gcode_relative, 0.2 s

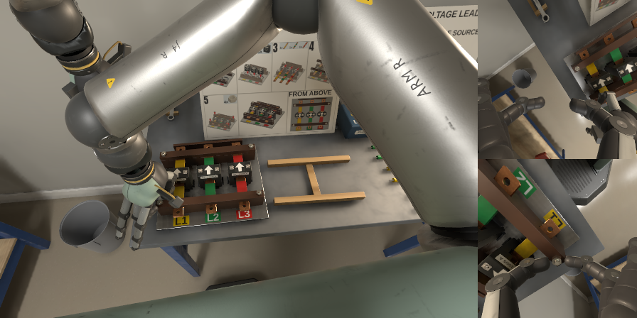R 377 139 65, 0 1 -100, -78 62 1, 20, tips 0 -20 129, 23 102 129, 0 18 131, -23 103 129. L 529 191 208, 11 1 -99, -64 -76 -8, 34, tips 0 27 129, 23 -100 131, 0 -25 130, -23 -101 131. Base. Head -9 56. Camera 125 -11 592, 55 -9 -83, -16 -99 0

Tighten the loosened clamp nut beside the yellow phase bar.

T1 G91 G1 X-0.1 Y0.9 Z-0.1 A0.0 B0.0 C0.0 S20.1
T2 G91 G1 X4.7 Y41.9 Z-15.6 A0.6 B-6.8 C0.0 S34.7
T2 M100 (ring) 0.0 -1.2 -0.5
